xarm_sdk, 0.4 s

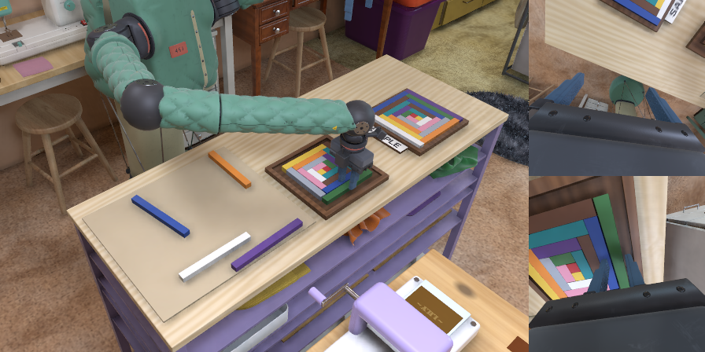R 905 -136 38, 0 0 -100, 98 -18 0, 29. L 629 303 290, 0 0 -100, 0 -100 0, 110. Camera 1384 -1063 983, -47 57 -67, 77 64 0
right.set_servo_cartesian([904.9, -135.8, 38.0, 179.9, 0.1, 79.4])
right.set_gripper_position(226)
left.set_servo_cartesian([629.5, 303.2, 290.3, 179.9, 0.0, 0.1])
left.set_gripper_position(850)

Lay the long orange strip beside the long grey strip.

right.set_servo_cartesian([889.9, -142.7, 70.4, 180.0, 0.3, 74.1])
left.set_servo_cartesian([629.7, 303.4, 290.1, 179.9, 0.0, 0.1])
